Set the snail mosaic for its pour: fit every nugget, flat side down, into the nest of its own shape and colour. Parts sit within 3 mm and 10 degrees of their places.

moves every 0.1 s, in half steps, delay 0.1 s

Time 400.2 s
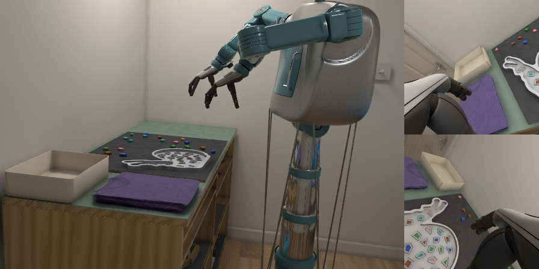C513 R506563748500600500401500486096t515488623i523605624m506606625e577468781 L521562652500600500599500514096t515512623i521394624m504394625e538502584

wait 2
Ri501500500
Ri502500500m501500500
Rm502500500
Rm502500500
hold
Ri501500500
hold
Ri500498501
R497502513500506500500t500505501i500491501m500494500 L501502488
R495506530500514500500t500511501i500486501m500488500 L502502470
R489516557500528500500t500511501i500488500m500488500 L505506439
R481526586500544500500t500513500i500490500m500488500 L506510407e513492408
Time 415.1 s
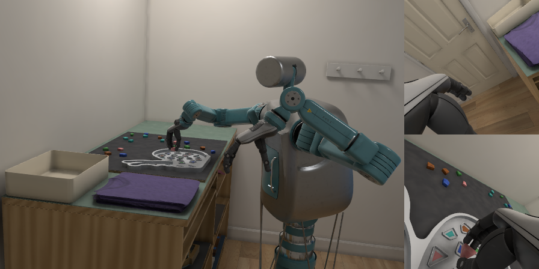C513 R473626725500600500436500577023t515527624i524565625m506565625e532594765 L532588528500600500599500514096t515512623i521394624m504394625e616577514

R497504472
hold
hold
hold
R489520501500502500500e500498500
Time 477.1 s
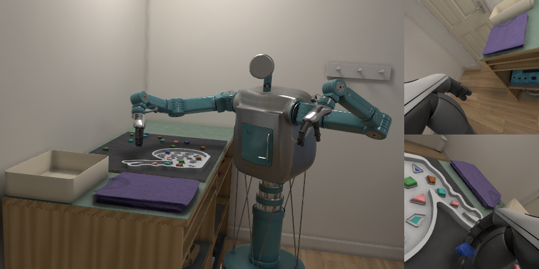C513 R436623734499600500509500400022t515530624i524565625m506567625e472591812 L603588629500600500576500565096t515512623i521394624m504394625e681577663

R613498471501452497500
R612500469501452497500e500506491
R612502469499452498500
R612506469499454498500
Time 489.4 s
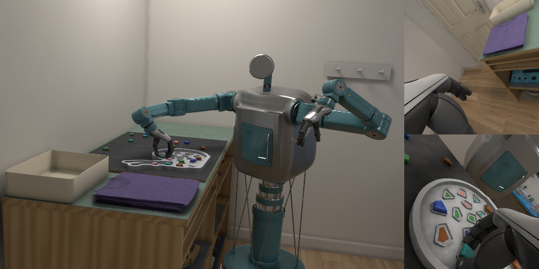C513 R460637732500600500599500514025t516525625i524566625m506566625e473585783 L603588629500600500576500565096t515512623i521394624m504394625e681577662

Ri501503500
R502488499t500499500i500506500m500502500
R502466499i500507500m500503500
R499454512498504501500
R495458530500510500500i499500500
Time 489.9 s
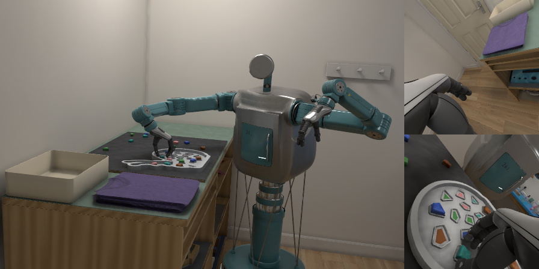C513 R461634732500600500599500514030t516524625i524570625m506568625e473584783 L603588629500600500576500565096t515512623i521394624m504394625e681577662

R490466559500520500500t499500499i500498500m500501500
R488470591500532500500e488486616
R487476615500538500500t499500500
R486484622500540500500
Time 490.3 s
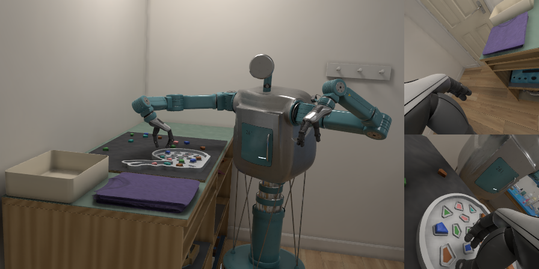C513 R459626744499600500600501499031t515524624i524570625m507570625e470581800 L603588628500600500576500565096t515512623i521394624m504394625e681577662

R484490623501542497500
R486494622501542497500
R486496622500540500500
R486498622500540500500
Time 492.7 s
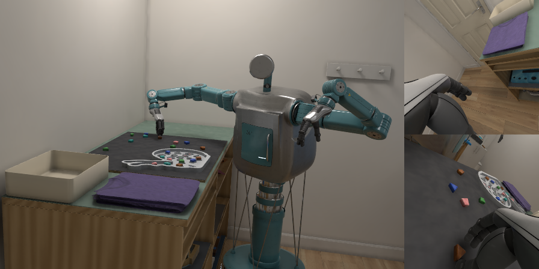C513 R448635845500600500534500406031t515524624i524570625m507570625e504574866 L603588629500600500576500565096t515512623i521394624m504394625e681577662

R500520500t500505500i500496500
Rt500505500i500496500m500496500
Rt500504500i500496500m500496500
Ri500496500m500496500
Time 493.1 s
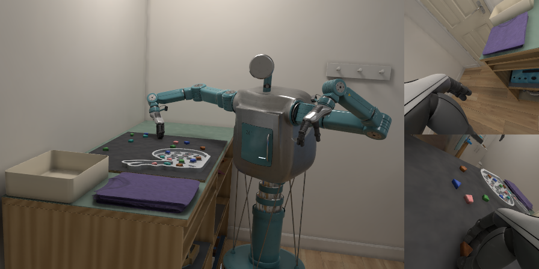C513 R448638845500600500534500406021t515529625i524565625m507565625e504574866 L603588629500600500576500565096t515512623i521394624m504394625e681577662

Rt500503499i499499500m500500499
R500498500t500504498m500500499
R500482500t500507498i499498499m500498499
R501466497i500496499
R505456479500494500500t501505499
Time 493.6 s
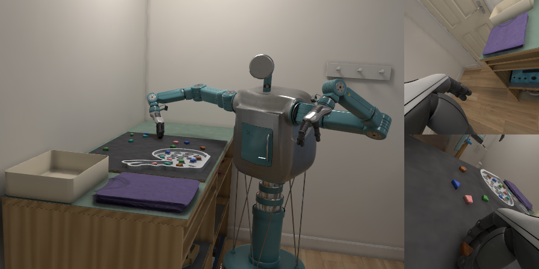C513 R448637845500600500534500406019t515531624i523565626m507565625e504574866 L603588629500600500576500565096t515512623i521394624m504394625e681577662

R511454456500486500500
R520454420500474500500
R527460390500464500500
R530472374499460498500
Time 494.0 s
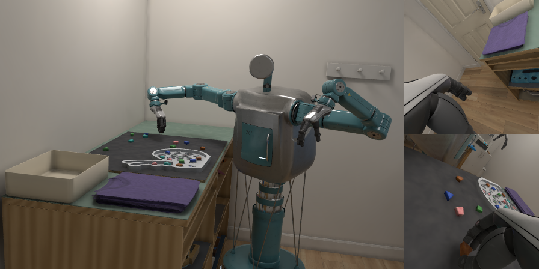C513 R450627835499600500544500410019t515531624i524564625m507564625e505573867 L603588629500600500576500565096t515512623i521394624m504394625e681577662

R531484372499458498500
R531492372499458498500
R533496371499460498500
R533496371497460499500
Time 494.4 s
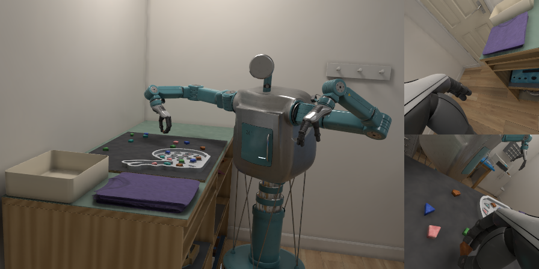C513 R458623808500600501570501428019t515531624i524564625m507564625e496575861 L603588629500600500576500565096t515512623i521394624m504394625e681577662

R532498374498458501500
R532500374498458501500e430512412
R531502372499458498500
R531502372500460500500
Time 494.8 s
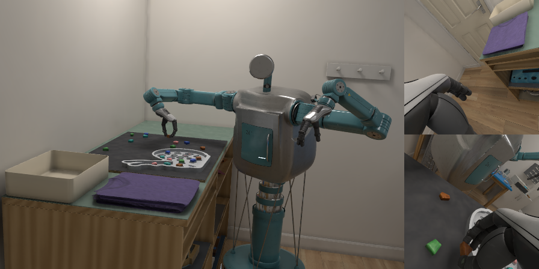C513 R465622780500600500588500453019t515531624i524564625m507564625e482579845 L603588629500600500576500565096t515512623i521394624m504394625e681577662

R531506372498460501500
R531508372497460499500
R532508374499458498500e473506361
R531510376500460500500e487502356
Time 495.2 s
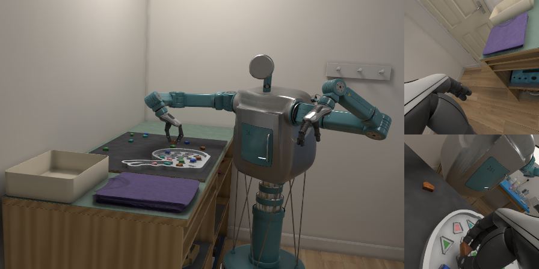C513 R473623752500600500598500482019t515531624i524564625m507564625e471582818 L603588629500600500576500565096t515512623i521394624m504394625e681577662

R530510383498462501500e501502362
R524510411498472501500e509502394
R514506444499482503500
R507504474
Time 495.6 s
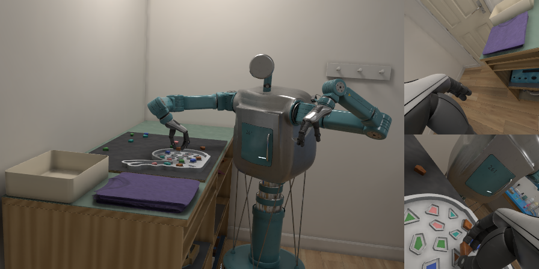C513 R479625728501600500600499510019t515531624i524564625m507564625e471582789 L603588628500600500576500565096t515512623i521394624m504394625e681577663

R503502492498498501500
hold
hold
R503520510500502500500
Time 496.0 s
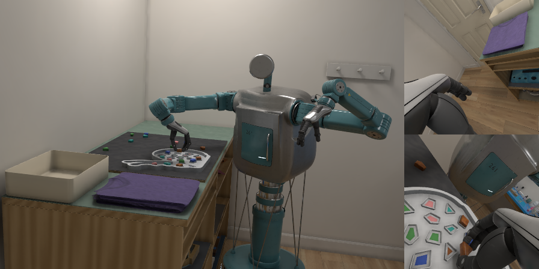C513 R480626725500600500599500513019t515531624i524564625m507564625e472582785 L603588629500600500576500565096t515512623i521394624m504394625e681577663

R506540517500504500500
R506542515499504498500
R503532510
R502522504
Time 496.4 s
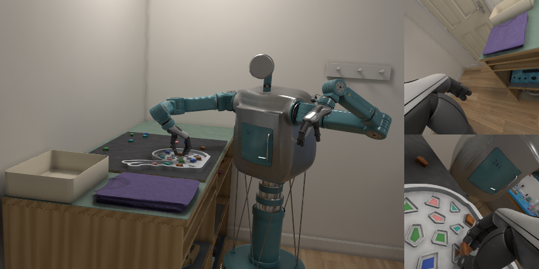C513 R481632727500600500599500511019t515531624i524564625m507564625e472586789 L603588629500600500576500565096t515512623i521394624m504394625e681577663

R500516500
R500512500
R500510500
R500506500
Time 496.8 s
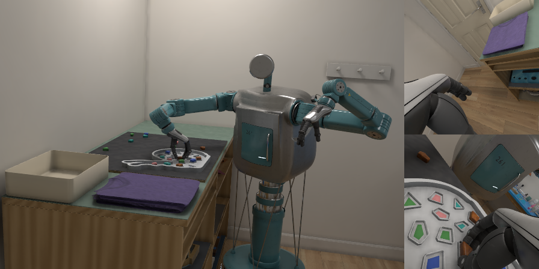C513 R481636728501600499599499511019t515531624i524564625m507564625e472588789 L603588629500600500576500565096t515512623i521394624m504394625e681577663

hold
hold
Rt500502500i500498500m500499500
Rt499500500i500500501m500499500
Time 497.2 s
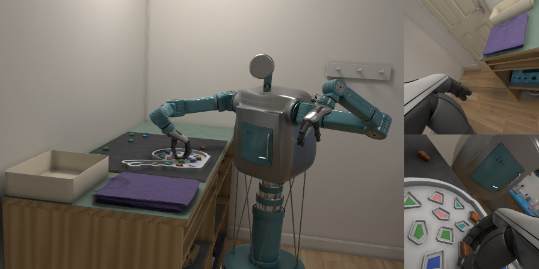C513 R481636728501600499599499511019t515530624i524564625m507564624e472588789 L603588629500600500576500565096t515512623i521394624m504394625e681577663

Rt500499500i500501500m500501500
Rt500499500i500502500m500502500
Rt500498499i500503499m500503500
Rt500498500i500504500m500504501
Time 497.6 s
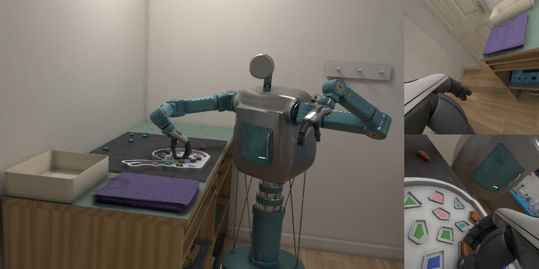C513 R481637728501600499599499511021t515528625i524565626m507565624e472588789 L603588629500600500576500565096t515512623i521394624m504394625e681577663

Rt500497500i500505500m500505501
Rm500505501
Ri500501500m500506501
Rm500506502
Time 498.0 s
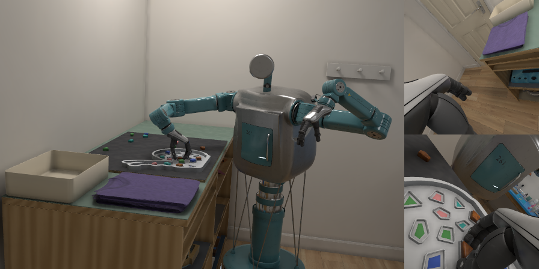C513 R481637728501600499599499511027t515526624i524570625m507566623e472588789 L603588629500600500576500565096t515512623i521394624m504394625e681577663

R502490499t500497500i500502500m500509502
R500466500503500501500i500502500m500502501
R500452509503504501500t500496500i500503500m500501500e495472512
R500458527501510502500m500499500
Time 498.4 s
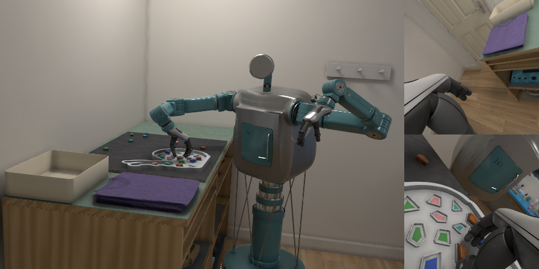C513 R481632728500600500599500511034t515523624i524571625m507573625e472587789 L603588629500600500576500565096t515512623i521394624m504394625e681577663

R497466555500522500500
R495470586500534500500
R494476607500540500500
R495486613499542498500
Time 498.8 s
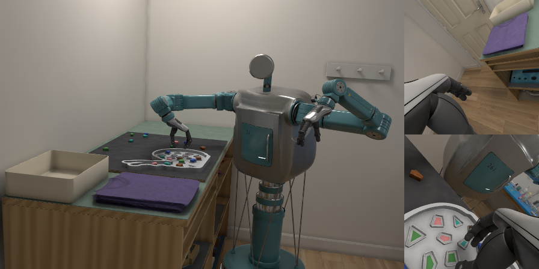C513 R480625742499600500600501491036t515521624i524573625m507573625e470583804 L603588629500600500576500565096t515512623i521394624m504394625e681577662

R495496613501544497500
R495502613501544497500
R495506613500542500500
R496510610500542500500
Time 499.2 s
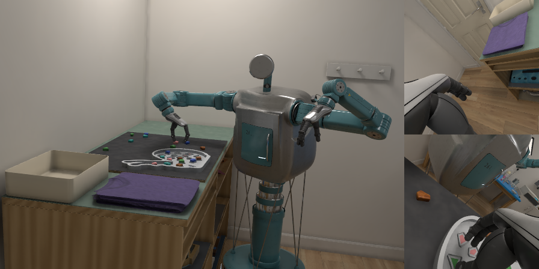C513 R479624767500600500591500460036t515521624i524573625m507573625e477581835 L603588629500600500576500565096t515512623i521394624m504394625e681577663

R496512592502536499500
R497510564502524499500
R498506535500514500500
hold
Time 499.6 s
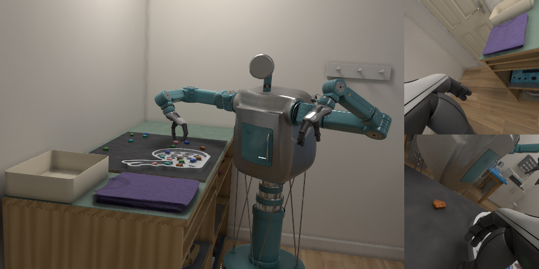C513 R478626784500600500580500440036t515521624i524573625m507573625e491577855 L603588629500600500576500565096t515512623i521394624m504394625e681577663

R499502503
hold
R500500500
B497497499
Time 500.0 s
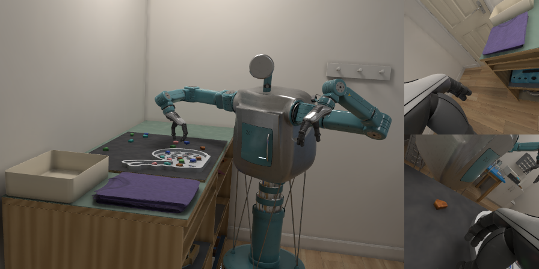C513 R477627785500600500579500439036t515521624i524573625m507573625e492576857 L603588629500600500576500565096t515512623i521394624m504394625e681577662

B488490494
B476480489
R501500506499500498500 B466472485
B463469483
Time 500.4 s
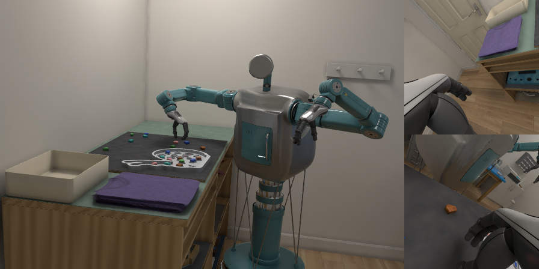C513 R479626797500600501577501437036t515521624i524573625m507573625e495576866 L601588638500600500578500563096t515512623i521394624m504394625e680577668

B467473485
B477481490
B489491495
hold
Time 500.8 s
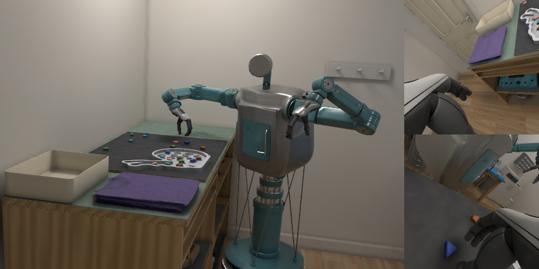C513 R484626819500600500575500434036t515521624i524573625m507573625e502576889 L599588655500600500580500560096t515512623i521394624m504394625e679577683

hold
hold
hold
hold
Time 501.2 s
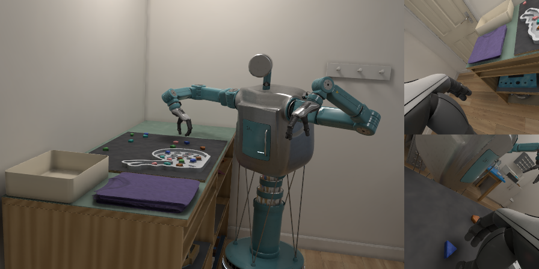C513 R484627818501600500575500434036t515521624i524573625m507573625e503576889 L599588654500600500580500560096t515512623i521394624m504394625e679577683

hold
R513518503
R522538507498498501500
R519548506
